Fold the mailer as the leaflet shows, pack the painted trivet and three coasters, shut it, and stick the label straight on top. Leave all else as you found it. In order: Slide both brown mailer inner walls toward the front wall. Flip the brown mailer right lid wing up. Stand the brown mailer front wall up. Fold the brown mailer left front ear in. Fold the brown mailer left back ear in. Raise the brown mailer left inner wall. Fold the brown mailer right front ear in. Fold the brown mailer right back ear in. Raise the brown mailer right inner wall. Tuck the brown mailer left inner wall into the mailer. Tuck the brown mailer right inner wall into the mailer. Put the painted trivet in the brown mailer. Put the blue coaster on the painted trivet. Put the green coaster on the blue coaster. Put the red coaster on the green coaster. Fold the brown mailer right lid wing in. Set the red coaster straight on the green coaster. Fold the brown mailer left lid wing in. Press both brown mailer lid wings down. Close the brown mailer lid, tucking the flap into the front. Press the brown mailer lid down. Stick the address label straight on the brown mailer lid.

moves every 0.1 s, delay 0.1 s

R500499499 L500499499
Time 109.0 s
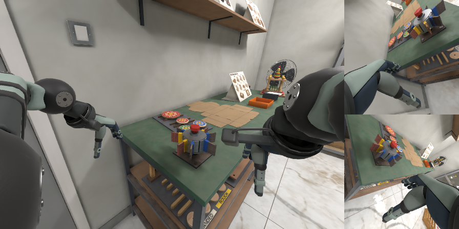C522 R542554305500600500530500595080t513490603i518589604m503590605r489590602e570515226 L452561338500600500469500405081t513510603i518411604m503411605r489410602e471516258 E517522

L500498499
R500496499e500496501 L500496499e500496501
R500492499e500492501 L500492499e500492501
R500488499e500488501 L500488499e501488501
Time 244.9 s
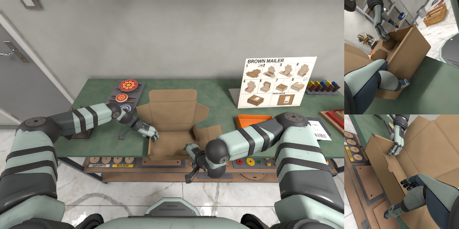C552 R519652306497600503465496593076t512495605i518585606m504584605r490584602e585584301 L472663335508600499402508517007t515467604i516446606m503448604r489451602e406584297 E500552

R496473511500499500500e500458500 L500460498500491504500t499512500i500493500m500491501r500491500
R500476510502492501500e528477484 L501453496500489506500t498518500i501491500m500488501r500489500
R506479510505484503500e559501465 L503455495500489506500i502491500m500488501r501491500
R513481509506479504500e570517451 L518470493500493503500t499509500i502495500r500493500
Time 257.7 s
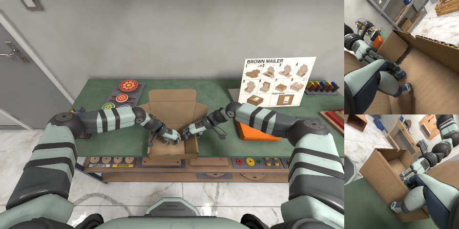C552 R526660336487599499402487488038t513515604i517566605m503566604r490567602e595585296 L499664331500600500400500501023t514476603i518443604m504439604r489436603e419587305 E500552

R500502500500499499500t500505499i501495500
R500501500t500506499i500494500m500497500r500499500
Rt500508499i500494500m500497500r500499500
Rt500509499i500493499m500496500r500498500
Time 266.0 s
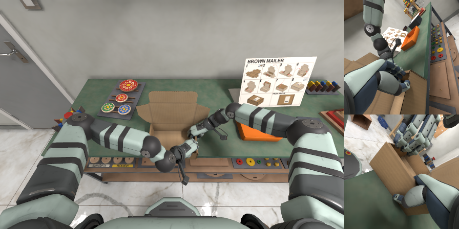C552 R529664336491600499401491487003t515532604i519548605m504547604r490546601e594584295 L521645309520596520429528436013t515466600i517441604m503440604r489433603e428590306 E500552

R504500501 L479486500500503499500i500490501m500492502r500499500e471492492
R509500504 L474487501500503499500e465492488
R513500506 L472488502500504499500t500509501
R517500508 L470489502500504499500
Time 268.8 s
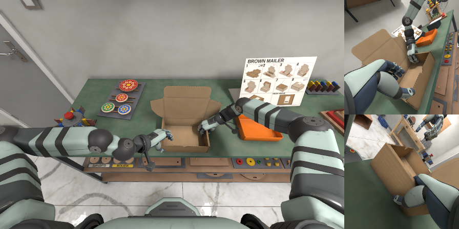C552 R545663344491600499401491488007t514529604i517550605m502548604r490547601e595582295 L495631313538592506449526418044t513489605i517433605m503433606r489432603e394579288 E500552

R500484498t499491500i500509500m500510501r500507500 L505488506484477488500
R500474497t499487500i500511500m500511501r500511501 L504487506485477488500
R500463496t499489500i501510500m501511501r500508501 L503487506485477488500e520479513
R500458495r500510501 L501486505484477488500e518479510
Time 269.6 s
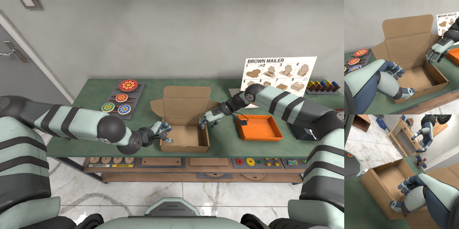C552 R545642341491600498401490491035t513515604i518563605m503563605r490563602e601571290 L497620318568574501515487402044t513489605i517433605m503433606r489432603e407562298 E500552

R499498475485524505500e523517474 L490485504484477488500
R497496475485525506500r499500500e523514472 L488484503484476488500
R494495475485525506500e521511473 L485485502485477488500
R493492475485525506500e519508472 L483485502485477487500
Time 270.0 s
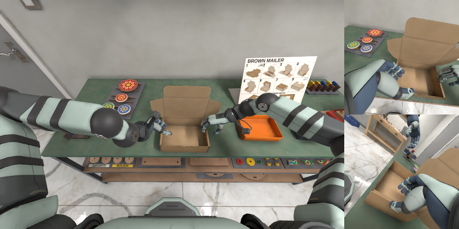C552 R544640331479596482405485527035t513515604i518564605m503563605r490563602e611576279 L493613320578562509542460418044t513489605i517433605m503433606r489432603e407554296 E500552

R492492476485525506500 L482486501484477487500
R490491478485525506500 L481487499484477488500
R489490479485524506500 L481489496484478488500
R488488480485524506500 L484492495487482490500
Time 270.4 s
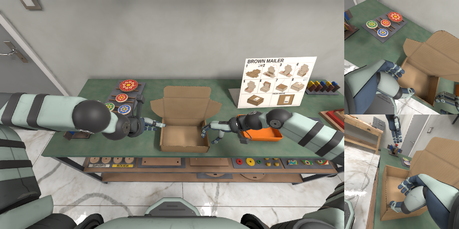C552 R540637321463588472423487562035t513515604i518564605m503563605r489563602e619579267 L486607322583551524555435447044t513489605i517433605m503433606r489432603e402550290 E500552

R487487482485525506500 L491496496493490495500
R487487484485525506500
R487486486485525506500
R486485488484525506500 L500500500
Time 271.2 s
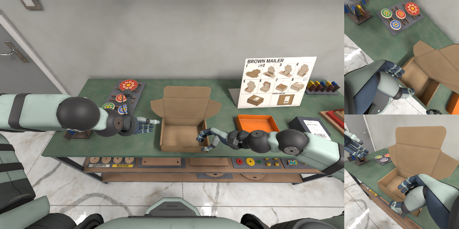C552 R528625310428566478484516597035t513515604i518564605m503563605r489563602e623577256 L482605321582547531556425465044t513489605i517433605m503433606r489432603e398549287 E500552

R488484517485525505500e490496530
R487483516485525506500
R487483514485525506500
R487484511485525506500
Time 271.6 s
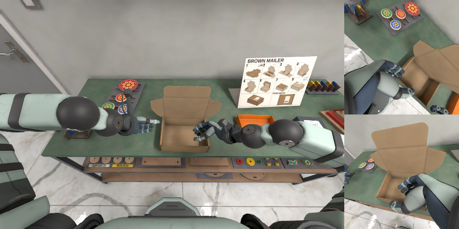C552 R523617317417556492517538591035t513515604i518564605m503563605r489563602e619575267 L482605321582547531556425465044t513489605i517433605m503433606r489432603e398549287 E500552

R488485507485525506500
R490486504485525506500
R493486502485525506500
R496487499485525506500
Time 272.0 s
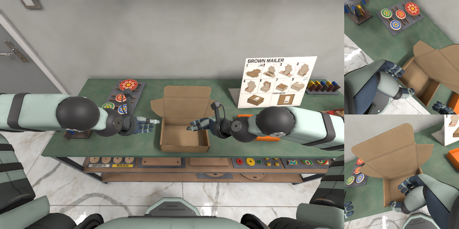C552 R518610322413549511542559569035t513515604i518564605m503563605r489563602e610566281 L482605321582547531556425465044t513489605i517433605m503433606r489432603e399549287 E500552

R499489494484525506500e481468511
R502493493487521505500e486468503
R502496496
R501499498498503501500
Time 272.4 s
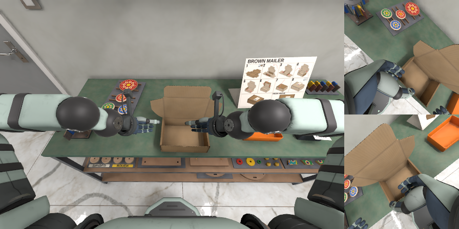C552 R517606321417546531555574538035t513515604i518564605m503563605r489563602e602553285 L482605321582547531556425465044t513489605i517433605m503433606r489432603e399549287 E500552

hold
hold
hold
R499499498
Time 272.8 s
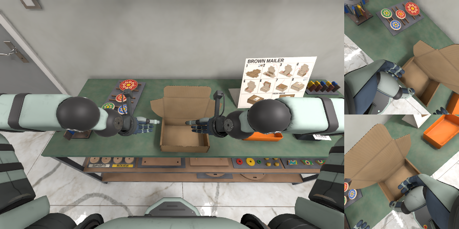C552 R517606321417546532556575535035t513515604i518564605m503563605r489563602e602552285 L482605321582547531556425465044t513489605i517433605m503433606r489432603e399549287 E500552

R499498497
R500498497 L500498498
hold
hold
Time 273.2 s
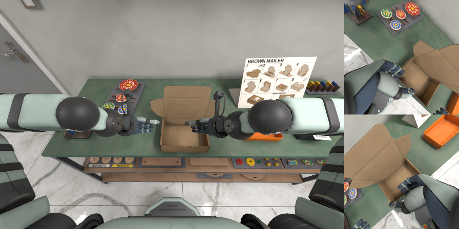C552 R517606320417546532556575535035t513515604i518564605m503563605r489563602e602552285 L482605321582547531556425465044t513489605i517433605m503433606r489432603e399549287 E500552

L500500499
Lt507497500i501495500m500498500
Lt530481497i501484499m500490501r500494500
Lt544462485i503465490m500468500r499484500
Lt539446470i504458483m500453490r498463493
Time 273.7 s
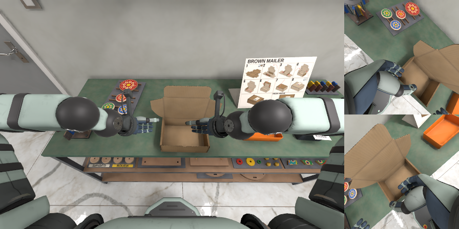C552 R517606320417546532556575535035t513515604i518564605m503563605r489563602e602552285 L482605321582547531556425465043t530481605i518423605m503427606r489429603e399549287 E500552

Lt510440461i504466481m500451480r497453481
Lt490454468i502482487m500468480
Lt486473480i501493493r498482485
Lt492491493i501494494m500494494
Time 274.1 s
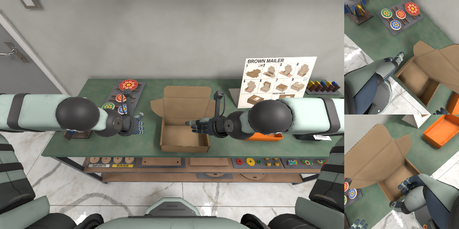C552 R517606320417546532556575535035t513515604i518564605m503563605r489563602e602552285 L482605321582547531556425465026t553418566i522384586m503375589r486382586e399549287 E500552

Lt496497498r499497496
Rt506504501i500505500m501502501 Lt498500501i500497497r500497497
Rt528518497i501517499m500512503r500507501
Rt543536486i503542489m500532501r499521500 Lr500498497
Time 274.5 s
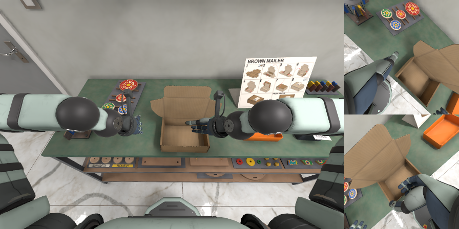C552 R517606320417546532556575535035t516516604i518566605m503564605r489563602e602552285 L482605321582547531556425465025t547413562i523380582m503371585r485379584e399549287 E500552

Rt539551471i504548480m500551490r497545490 Lr500498497
Rt513556462i504539478m501548484r497547482 Lr500499499
Rt492543468i502519485m501535480r497536481
Rt488523483i501508492r499515489 Lr500501501
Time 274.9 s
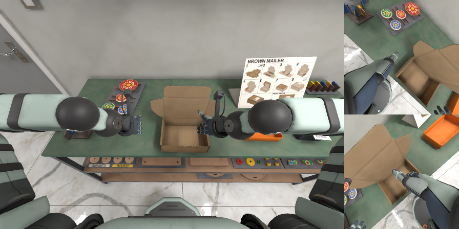C552 R517606320417546532556575535032t561571573i522616586m503616597r486609592e602552285 L482605321582547531556425465025t547413563i522379581m503371585r485377581e399549287 E500552

Rm500508492r499506494
Rt495503499m500504496r500503496
Rr500503497 B501503499
Rt497502499 B502509498
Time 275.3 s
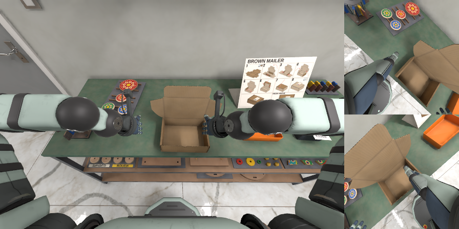C552 R517606320417546532556575535025t549586563i522620582m504628586r485620583e602552285 L482605321582547531556425465025t547413563i522379581m503371585r485378582e399549287 E500552

B503518497
B505528496
B507537494
B509544492
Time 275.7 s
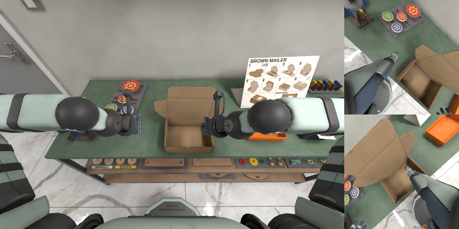C552 R517606321417546532555576535024t547587562i522620582m504629585r485622582e602552286 L482605321582547531556425465025t547413563i522379581m503371585r485378582e399549286 E500552

B510550491
B511556490
B512560490
B513564489
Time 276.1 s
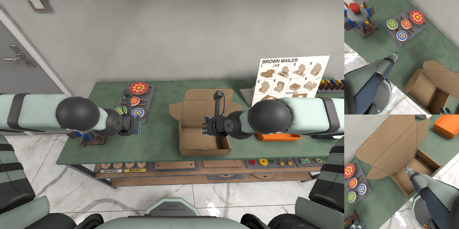C552 R517606321417546532556575535024t547587562i522620582m504629585r485622582e604552285 L482605321582547531556425465025t547413563i522379581m503371585r485378582e401549286 E500552

B513566489
B514567488
B514567488
B514566488
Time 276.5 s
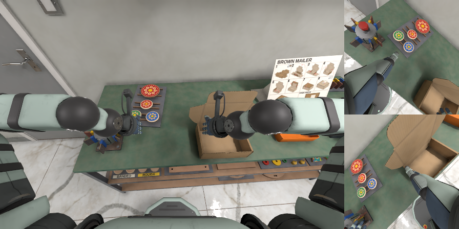C552 R517606321417546532556575535024t547587562i522620582m504629585r485622582e605552285 L482605321583547531556425465025t547413563i522379581m503371585r485378582e402549286 E500552

B513564489
B512561490
B511555491
B510550491
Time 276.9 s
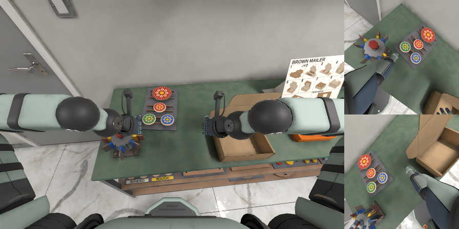C552 R518606320417546532556575535024t547587562i522620582m504629585r485622582e605552285 L483605321583547531556425465025t547413563i522379581m503371585r485378582e402549286 E500552

B508543492
B507535494
B505527495
B504518497
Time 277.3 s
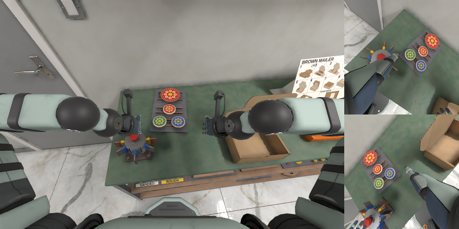C552 R518606320417546532556575535024t547587562i522620582m504629585r485622582e604552285 L483605321583547531556425465025t547413563i522379581m503371585r485378582e401549286 E500552

R502500498 B502509498
hold
hold
hold
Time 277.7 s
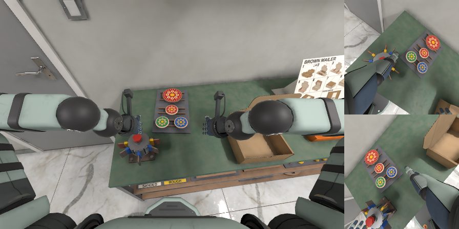C552 R518606320417546532556575535024t547587562i522620582m504629585r485622582e602552285 L483605321583547531556425465025t547413563i522379581m503371585r485378582e399549287 E500552

hold
hold
R497500513502500500500 L500501514502500500500
R497501528504501500500 L503502528504500500500
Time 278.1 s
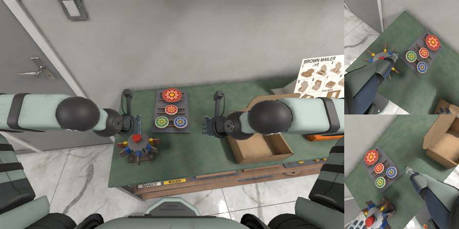C552 R517606321417546532556575535024t547587562i522620582m504629585r485622582e602552285 L483605321583547531556425465025t547413563i522379581m503371585r485378582e399549287 E500552

R496502538504501500500 L505503537505500500500
R496502541504501500500 L505502541505500500500
R495501543505501500500 L505502544505499500500
R494501544505502500500e487511514 L505502545505499500500e511512513
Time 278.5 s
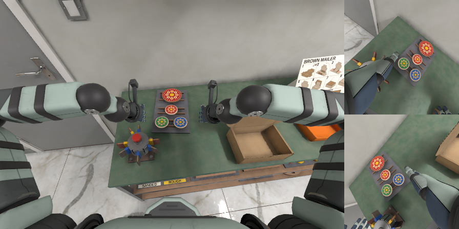C552 R515607338418544536556573539024t547587562i522620582m504629585r485622582e599555288 L485606338583545535556427460025t547413563i522379581m503371585r485378582e401552290 E500552

R494502546505502500500 L504502547505500500500e513513514
R494502549505501500500 L505503549505500500500e515511514
R495502550505501500500 L505503550505499500500e519509515
R495502550505502500500 L505503551505499500500
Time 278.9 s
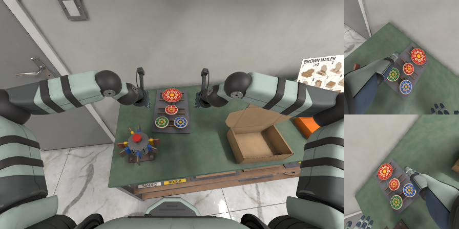C552 R513608359419542540557570543024t547587562i522620582m504629585r485622582e593559294 L487607359582542538556430455025t547413563i522379581m503371585r485378582e407557296 E500552

R494501549505502500500 L506502550505499499500
R494502549505501500500 L506502549505499499500
R494502547505501500500 L505502547505500500500
R495502545504502500500 L505502545506500500500
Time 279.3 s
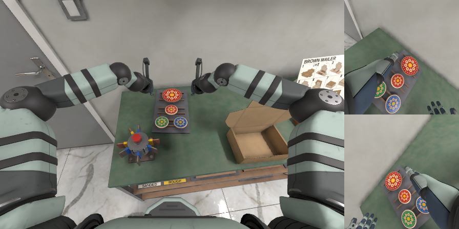C552 R511609380419539545558566547024t547587562i522620582m504629585r485622582e584561300 L490608381582539541556433451025t547413563i522379581m503371585r485378582e416560302 E500552

R495501542504502500500 L505502542506499500500
R495501538505502500500 L505501538505499500500
R495502534505501500500 L505501534505499500500
R496501529505501500500 L504500529505500499500
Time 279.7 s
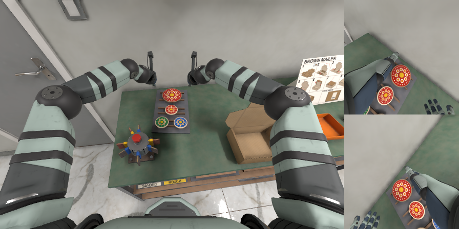C552 R509609399421536549559563550024t547587562i522620582m504629585r485622582e571564305 L492610399582536544556437447025t547413563i522379581m503371585r485378582e429563306 E500552

R498501516 L502500516
R499499504
L500498498501499500500
hold
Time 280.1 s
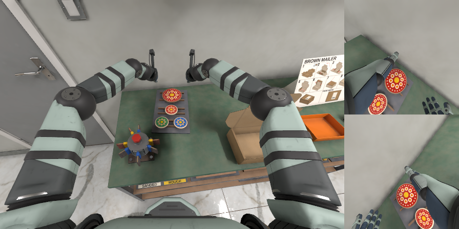C552 R509610405421535550560561552024t547587562i522620582m504629585r485622582e564566307 L493610405582534545556438445025t547413563i522379581m503371585r485378582e436566308 E500552

hold
hold
hold
hold
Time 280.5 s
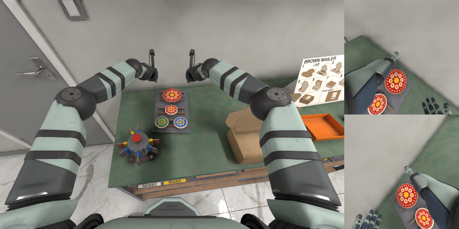C552 R509610405421535551560561552024t547587562i522620582m504629585r485622582e564566307 L492610406582534546556438445025t547413563i522379581m503371585r485378582e436566308 E500552

R500500498 L500500498
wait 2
L500499498
hold
R501501498 L500501498
R501506498e497512501 L500506498e504512501
R500515498e497520501 L500515498e504520501
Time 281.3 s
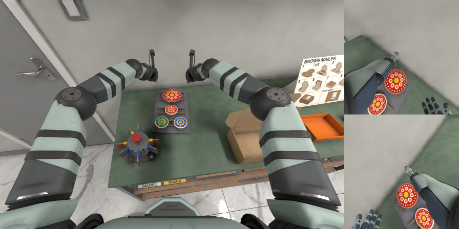C552 R509610405421535550560561552024t547587562i522620582m504629585r485621582e564567307 L493610406582534546556438445025t547413563i522379581m503371585r485378582e436567308 E500552

R500523499e496524501 L499523498e504524501
R500525499e496525501 L499525499e504525501
R500525498e497526501 L500525498e504526501
R500519498e497522501 L500519498e504523500
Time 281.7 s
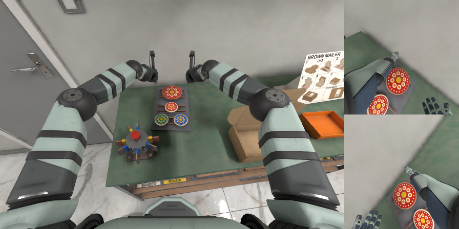C552 R509612405421535551560561552024t547587562i522620582m504629585r485622582e564568307 L493612406582534546556438445025t547413563i522379581m503371585r485378582e436568308 E500552

R500517498e496521501 L500517498e504521500
R500517498e496521501 L500517498e504522500
R500519498e496522501 L500519498e504522501
R500517498e496520501 L500518498e504520501
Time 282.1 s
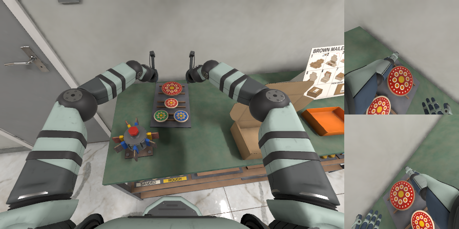C552 R509612405421535551560561552024t547587562i522620582m504629585r485622582e564568307 L493612406582534546556438445025t547413563i522379581m503371585r485378582e436568308 E500552

R500513498e496518500 L500513498e504517500
Le504510500
hold
R500498498
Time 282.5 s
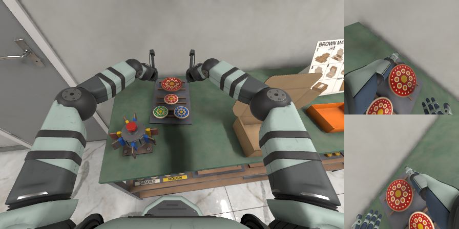C552 R509610405421535551560561552024t547587562i522620582m504629585r485622582e564567307 L493610406582534546556438445025t547413563i522379581m503371585r485378582e436566308 E500552

hold
hold
R498511508499500500500 L502511507499500500500
R495522516498500500500 L504521515498500500500
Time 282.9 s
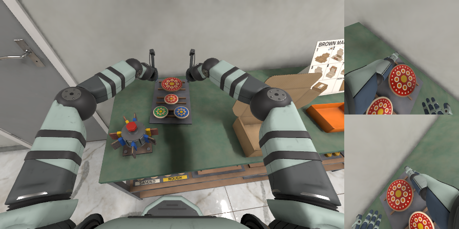C552 R509610405421535551560561552024t547587562i522620582m504629585r485622582e564567307 L493610406582534546556438445025t547413563i522379581m503371585r485378582e436566308 E500552

R495526517 L505524517
R497521510 L503519510500500501500
R499515502500501501500 L502514501
R500510498 L500509497
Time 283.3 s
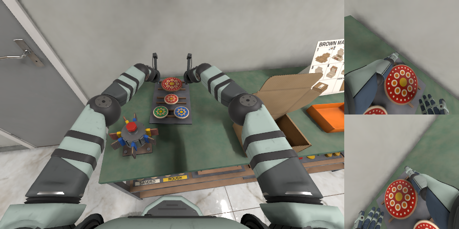C552 R507619411421536549560562551024t547587562i522620582m504629585r485621582e550574308 L495619412582535544556437446025t547413563i522379581m503371585r485378582e452575308 E500552

R500507497 L500506496
hold
R500501497
L499499496
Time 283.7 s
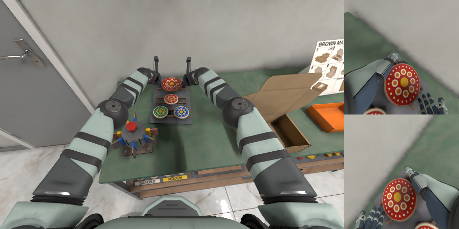C552 R507622412421535550559563550024t547587562i522620582m504629585r485622582e548577308 L495622413582536545557438446025t547413563i522379581m503371585r485378582e456578308 E500552

R500499496 L499499496
hold
hold
hold
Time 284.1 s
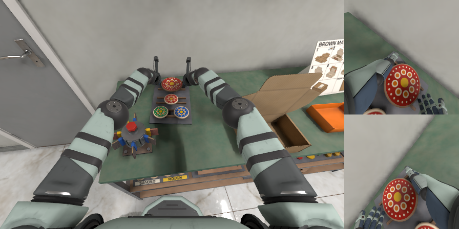C552 R506623412421535550560563550024t547587562i522620582m504629585r485622582e548577308 L495623413582536545557438446025t547413563i522379581m503371585r485378582e456578308 E500552

hold
R501498496
R501498495
hold
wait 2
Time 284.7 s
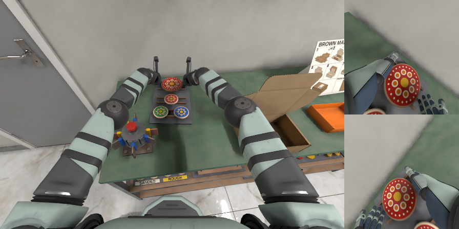C552 R507622412421535550559563550024t547587562i522620582m504629585r485622582e549576308 L495623413582536545557438446025t547413563i522379581m503371585r485378582e456578308 E500552

R500499497
L499500496
R500500497
L500501495
R501501497
L499501496
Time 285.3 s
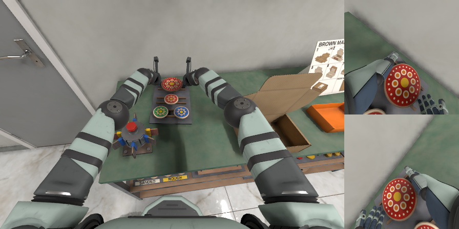C552 R506623412421535550559563550024t547587562i522620582m504629585r485622582e549577308 L495623413582536545557438446025t547413563i522379581m503371585r485378582e456578308 E500552

R500501496
L500501496
R501500497
hold
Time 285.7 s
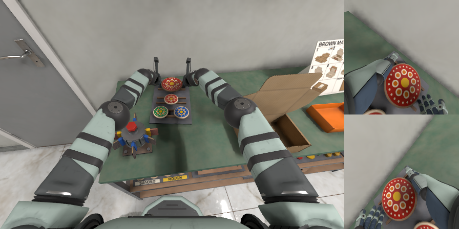C552 R506623412421535550559563550024t547587562i522620582m504629585r485622582e549577308 L495624413582536545557438446025t547413563i522379581m503371585r486378582e457579308 E500552

R500500497
Lr498500500
hold
R500499498r499500500 L499501495
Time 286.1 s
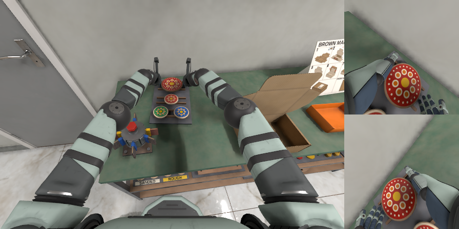C552 R507623412421535550560563550024t547587562i522620582m504629585r486622582e549577309 L495624413582536545557438446025t547413563i522379581m503371585r487378582e457579308 E500552

R497499498 L500501493500501499500r497500500
R494499498500499499500 L502498491
R491499498 L506498492r495500500
R491499497 L508498495
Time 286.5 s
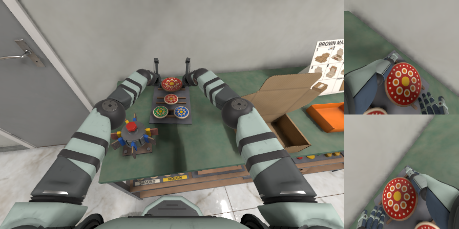C552 R505623412421535550560562551024t547587562i522620582m504629585r485622582e546577308 L495624412582536545556438445025t547413563i522379581m503371585r487378582e452578309 E500552

R493499497 L508499496
R496499497 L507499496500500499500r496501500
R496499496 L504499497
R496500496 L503500497r497502502
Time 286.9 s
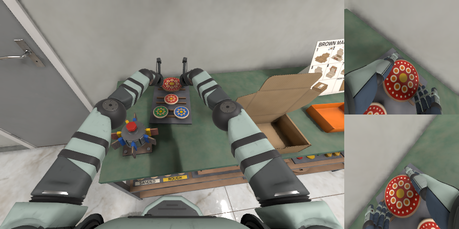C552 R502623413421536550560562551024t547587562i522620582m504629585r485622581e540579308 L498623411582535545556438445025t547413563i522379581m503371585r485377580e454578309 E500552

R497500496e495502499 L504500496r497502502
Rr500498503 L504500496m501502502r498502502
R498500496500500501500r500497504 Lr498502503
Lm501503503r498502503
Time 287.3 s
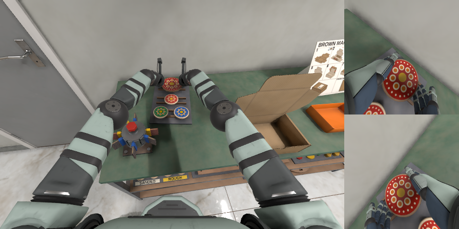C552 R501623413421536550560562551025t547587562i522620582m504630585r486624579e539579307 L499624411582536545557438445026t547413563i522379581m503369583r485376578e456578309 E500552

Rm499499502r499496505
R498499496r499495505 Lr498505506
Rm499498502 Lm500503503
R496499496m499497503 L504499496m499503504
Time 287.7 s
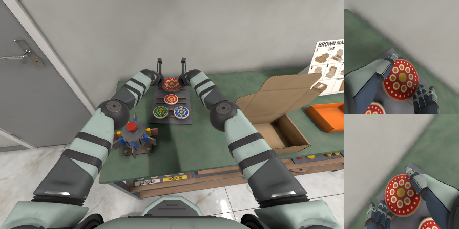C552 R501623413422536550561562550025t547587562i522620582m504630585r486624579e538579307 L499624412582536545557438446026t547413563i522379581m504370584r485376579e456578309 E500552

R495499496 L506499496r498505506
R494499496m499498502r499496504e495503499 L507498496r498506507
R494498496 L508498496m500504505
R494498495r499494507
